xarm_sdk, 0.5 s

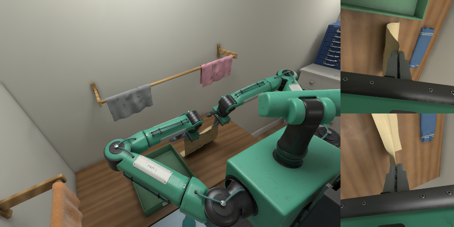R 518 -111 1017, 39 1 -92, 92 0 39, 2. L 515 97 1016, 39 -1 -92, 92 0 39, 2. Base. Camera -105 431 1730, 74 -30 -60, -46 -88 -13
right.set_servo_cartesian([518.1, -110.6, 1016.8, 157.1, -0.5, 90.2])
right.set_gripper_position(16)
left.set_servo_cartesian([515.4, 97.3, 1015.6, 156.9, 0.4, 90.1])
left.set_gripper_position(14)
base.move(0.0, 0.0, 0.0)

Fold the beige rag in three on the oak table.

right.set_servo_cartesian([482.7, -111.4, 991.1, 160.4, -0.5, 90.2])
right.set_gripper_position(27)
left.set_servo_cartesian([479.9, 97.6, 990.2, 160.3, 0.5, 90.1])
left.set_gripper_position(30)
